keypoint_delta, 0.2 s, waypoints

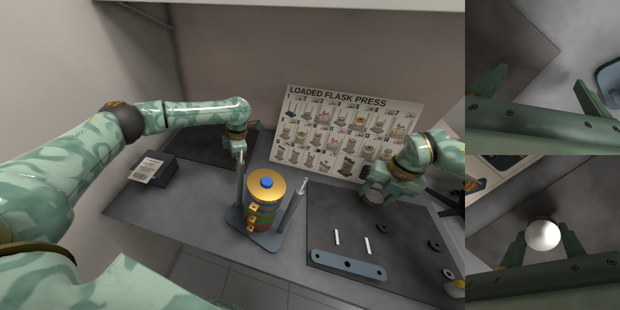R 444 479 287, 0 100 0, 82 0 -57, 53. L 10 476 440, -2 100 1, 18 1 -98, 110. Base. Camera 539, 0 72 70, 100 0 0

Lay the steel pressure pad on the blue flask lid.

R467467498507499489494499505 L500500500 B500500500
